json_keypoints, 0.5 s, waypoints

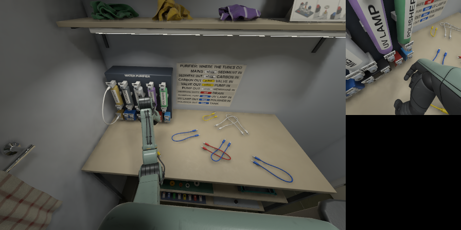R 264 -669 139, 58 -9 -81, -73 -50 -46, 41, tips 19 15 142, 20 97 143, 8 52 89, -13 48 79. Base. Head -86 43. Camera 36 -83 758, 5 -73 -68, -100 -7 0
{"arm": {"points": [194.3, -657.7, 236.0, 286.0, -653.7, 152.9, 241.5, -684.3, 124.7], "thumb": [18.9, 14.7, 142.2], "index": [19.6, 97.5, 143.0], "middle": [8.2, 52.0, 89.3], "ring": [-13.5, 48.1, 79.3]}, "base": [0.0, 0.0, 0.000], "head": [-1.498, 0.749]}

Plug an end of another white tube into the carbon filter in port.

{"arm": {"points": [194.2, -657.7, 236.2, 285.9, -653.7, 153.1, 241.4, -684.2, 124.9], "thumb": [19.3, 14.9, 142.3], "index": [19.2, 97.1, 143.7], "middle": [8.2, 52.0, 89.4], "ring": [-13.5, 48.9, 78.9]}, "base": [-142.2, -0.5, 0.008], "head": [-1.497, 0.749]}
